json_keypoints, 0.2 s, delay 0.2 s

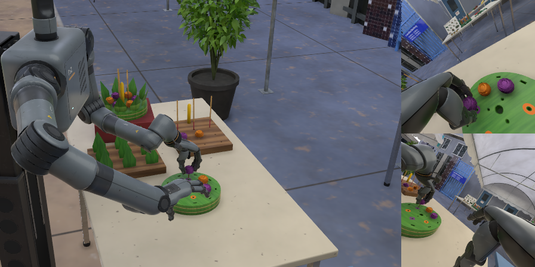R 470 -165 172, 29 41 -87, 66 57 49, 96, tips 17 -13 122, 29 106 123, 6 107 125, -18 107 121. L 461 162 88, 0 -3 -100, -75 -66 1, 27, tips 17 -25 123, 26 -69 124, 6 -69 125, -14 -42 56. Base. Camera 547 -1357 1038, -3 88 -47, 100 5 3
{"right": {"points": [435.7, -214.1, 276.4, 432.2, -198.3, 144.1, 508.7, -132.0, 200.9], "thumb": [16.9, -12.8, 121.9], "index": [29.1, 106.0, 123.5], "middle": [5.6, 107.1, 124.6], "ring": [-18.0, 106.9, 121.1]}, "left": {"points": [460.5, 164.7, 207.5, 443.0, 145.9, 87.9, 478.7, 177.1, 87.2], "thumb": [16.6, -24.9, 123.2], "index": [25.5, -68.7, 124.4], "middle": [5.6, -68.8, 124.6], "ring": [-13.5, -42.4, 56.4]}, "base": [0.0, 0.0, 0.000]}

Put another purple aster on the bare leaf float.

{"right": {"thumb": [16.8, -12.7, 121.9], "index": [29.1, 105.9, 123.5], "middle": [5.6, 107.0, 124.6], "ring": [-18.0, 106.8, 121.1]}, "left": {"points": [462.4, 164.0, 198.0, 449.1, 150.7, 78.4, 473.5, 172.0, 77.7], "thumb": [17.3, -36.6, 120.9], "index": [25.5, -63.0, 123.2], "middle": [5.6, -61.9, 122.6], "ring": [-13.4, -42.3, 56.5]}}
